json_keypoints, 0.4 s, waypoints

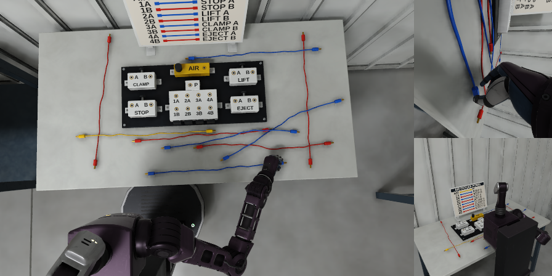R 271 -589 871, 2 -72 -70, 100 3 0, 14, tips 12 21 105, 13 57 106, 5 36 63, -8 34 56, -18 33 50. Base. Camera 255 -300 2113, 11 0 -99, -4 -100 -1
{"arm": {"points": [268.1, -502.7, 955.1, 254.3, -589.2, 871.4, 287.9, -588.0, 871.4], "thumb": [12.2, 20.7, 104.8], "index": [12.7, 57.5, 105.5], "middle": [5.4, 36.5, 62.9], "ring": [-8.4, 33.6, 55.8], "little": [-18.0, 33.2, 50.4]}, "base": [0.0, 0.0, 0.000]}

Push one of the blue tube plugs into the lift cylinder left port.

{"arm": {"points": [268.6, -505.1, 944.7, 254.8, -591.6, 861.0, 288.5, -590.5, 861.0], "thumb": [12.3, 20.5, 104.8], "index": [12.5, 57.8, 105.6], "ring": [-8.5, 33.6, 56.1], "little": [-17.8, 33.2, 50.5]}}
